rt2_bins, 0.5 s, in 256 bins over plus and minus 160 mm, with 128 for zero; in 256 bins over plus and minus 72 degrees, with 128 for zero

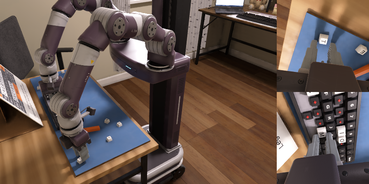R 495 28 814, 0 10 -99, -100 3 0, 14. L 501 339 795, -9 -3 -100, 26 -97 0, 25. Base. Camera 623 906 1399, -45 -71 -54, -84 54 -1

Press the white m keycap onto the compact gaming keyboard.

0 128 127 125 128 128 128 222 128 128 124 128 128 128 188 128 128 128
